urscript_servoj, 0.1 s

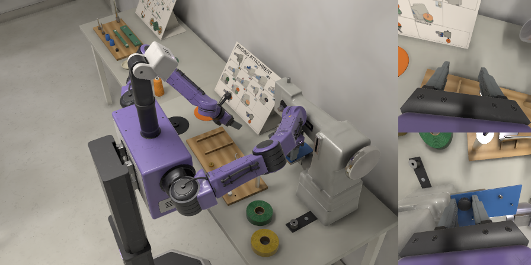R joints 101 6 58 60 93 83 -164, 598 -41 210, -1 0 -100, -10 100 0, 34. L joints 103 66 44 122 11 59 78, 514 291 153, 64 6 -76, 11 -99 1, 66. Torso joints 825. Base. Camera -204 -1096 1627, 26 67 -70, 91 -42 -6
servoj([1.7625, 0.1047, 1.0090, 1.0442, 1.6148, 1.4544, -2.8566]) # right
rq_move(162) # right
servoj([1.8062, 1.1550, 0.7670, 2.1380, 0.1863, 1.0287, 1.3638]) # left
rq_move(77) # left
set_torso([0.825])
set_base([0.000, 0.000, 0.0000])

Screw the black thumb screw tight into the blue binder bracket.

servoj([1.7624, 0.1054, 1.0083, 1.0439, 1.6160, 1.4539, -2.7525]) # right
set_base([0.000, 0.000, 0.0003])
